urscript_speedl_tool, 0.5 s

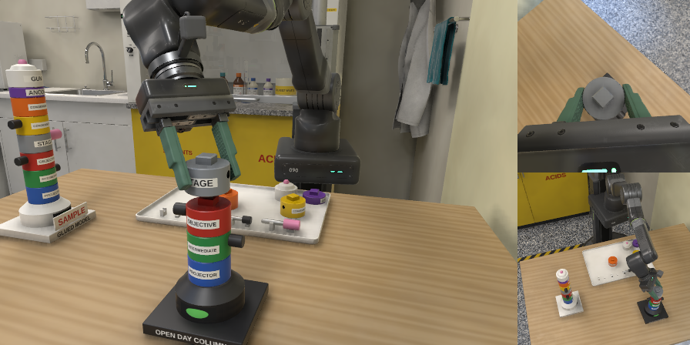R -59 132 437, 33 82 -47, -82 0 -57, 55. Base. Camera 331, 0 28 96, 100 -1 0

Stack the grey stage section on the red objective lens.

speedl(in_tool([-0.012, -0.002, 0.022, 0.00, 0.00, 0.00]), a=5)
rq_move(150)
set_base([0.000, 0.000, 0.000])
